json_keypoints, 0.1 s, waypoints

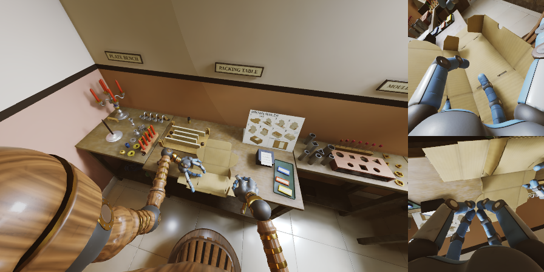R 508 -110 923, 70 24 -67, 42 62 66, 10, tips 0 -15 179, 15 0 179, 0 15 179, -15 0 179. L 536 149 835, -10 -88 -47, -98 -1 21, 195, tips 0 147 156, 35 0 179, 0 -102 179, -20 0 179. Base. Camera 111 20 1755, 64 16 -75, 24 -97 0
{"right": {"points": [423.6, -138.9, 1003.8, 501.5, -119.8, 913.3, 514.3, -100.8, 933.4], "thumb": [0.0, -15.0, 178.7], "index": [15.1, 0.4, 179.3], "middle": [-0.2, 15.1, 179.1], "ring": [-14.7, -0.2, 179.0]}, "left": {"points": [548.0, 253.9, 891.8, 431.3, 147.9, 858.1, 641.7, 149.7, 811.9], "thumb": [0.0, 146.9, 156.3], "index": [34.6, 0.0, 179.0], "middle": [0.0, -102.4, 179.0], "ring": [-19.8, 0.3, 179.4]}, "base": [0.0, 0.0, 0.000]}

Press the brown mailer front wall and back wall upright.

{"right": {"points": [423.3, -138.8, 1004.4, 501.0, -119.5, 913.8, 513.7, -100.9, 933.5], "thumb": [0.0, -15.3, 179.3], "index": [15.1, 0.4, 179.4], "middle": [-0.2, 15.2, 179.1], "ring": [-15.9, -0.5, 179.4]}, "left": {"points": [524.2, 255.1, 889.4, 414.9, 148.2, 838.4, 630.0, 150.0, 828.0], "thumb": [0.0, 148.2, 155.1], "index": [34.4, 0.0, 179.1], "middle": [0.0, -102.3, 179.6], "ring": [-20.4, 0.3, 179.4]}, "base": [0.1, -0.3, -0.001]}
